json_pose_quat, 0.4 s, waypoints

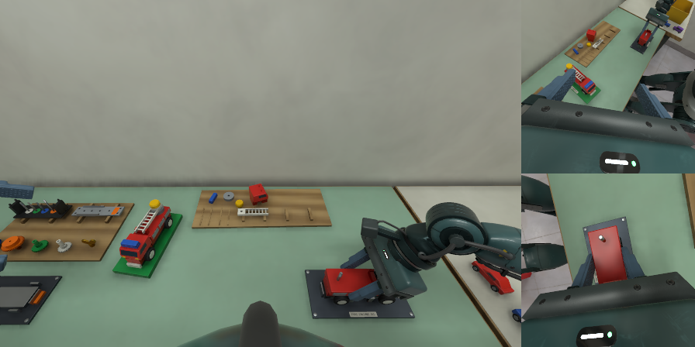R 307 -187 62, 1 48 -88, 100 0 1, 47. L 289 336 278, 38 -73 -56, -90 -42 -6, 110. Base. Head 0 40. Camera 113 1 510, 77 0 -64, 0 -100 0
{"right": {"position": [0.307, -0.187, 0.062], "rotation": [0.171, -0.686, -0.684, -0.177], "gripper": 0.047}, "left": {"position": [0.289, 0.336, 0.278], "rotation": [0.227, 0.739, -0.486, 0.408], "gripper": 0.110}, "base": [0.000, 0.000, 0.000], "head": [-0.002, 0.697]}

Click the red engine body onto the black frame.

{"right": {"position": [0.307, -0.189, 0.045], "rotation": [0.170, -0.688, -0.684, -0.172], "gripper": 0.036}, "left": {"position": [0.290, 0.335, 0.278], "rotation": [0.227, 0.739, -0.486, 0.407]}, "head": [0.001, 0.697]}
